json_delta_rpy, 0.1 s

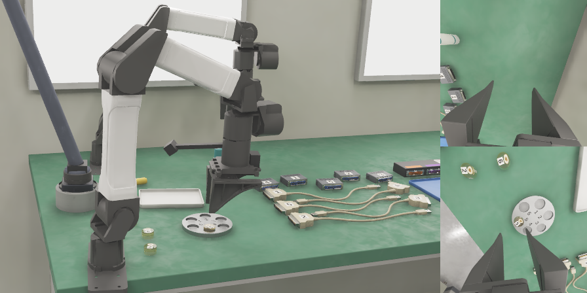R 274 -201 77, -2 2 -100, 3 100 2, 46. L 398 295 126, 1 0 -100, 1 100 0, 75. Camera 44 -1419 583, 19 94 -29, 98 -18 5

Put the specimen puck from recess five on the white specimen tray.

{"right": {"position": {"x": -1.7, "y": 4.0, "z": -3.5}, "rotation": {"roll": 0.0, "pitch": -0.1, "yaw": 0.0}}}
